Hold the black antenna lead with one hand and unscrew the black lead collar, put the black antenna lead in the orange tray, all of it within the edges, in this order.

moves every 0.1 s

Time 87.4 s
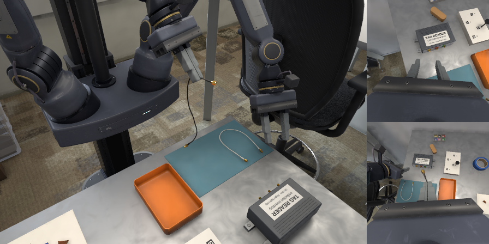C542 R508582378546578457431500428000e408513392 L563630375513580441402500479040e525524452

R495495485
R495498480
R494498475
R494499472
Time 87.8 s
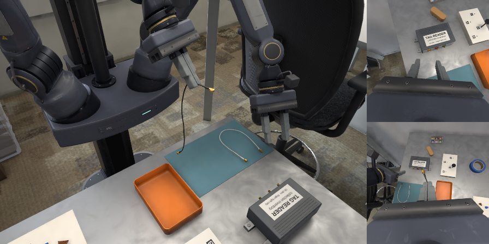C542 R506581369545578457431500428000e405513391 L563630375512580441402500479040e525524452

R493499467
R492499462
R491501458
R491505458
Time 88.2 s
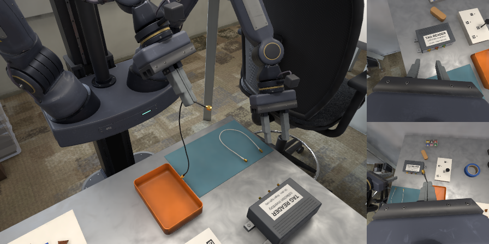C542 R503581353545578457431500428000e402514387 L563630375512580441402500479040e525524452

R491513460e500502492
R492520464
R493524469
R494525474
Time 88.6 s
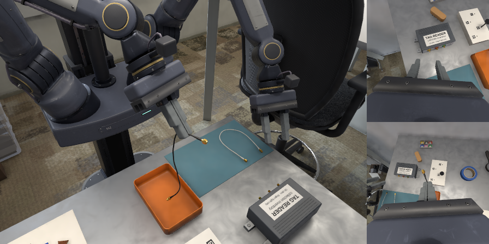C542 R501590338545578457431500428000e403515383 L563630375512580441402500479040e525524452

R495526478
R496524484
R497521489 L499499501
R497518492
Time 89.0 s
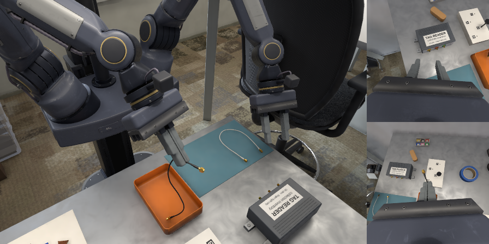C542 R499599332545578457431500428000e406517379 L563630375512580441402500479040e525524453

R498511496
hold
hold
R499499501
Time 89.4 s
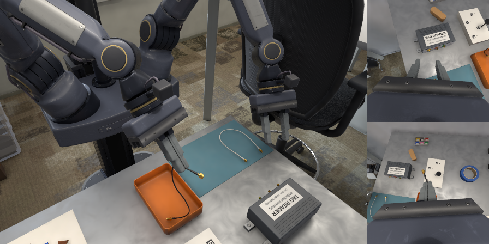C542 R499602331545578457431500428000e407518378 L563630375512580441402500479040e525524453

hold
hold
R498502503
R496506506500501500500
R492514512500503500500
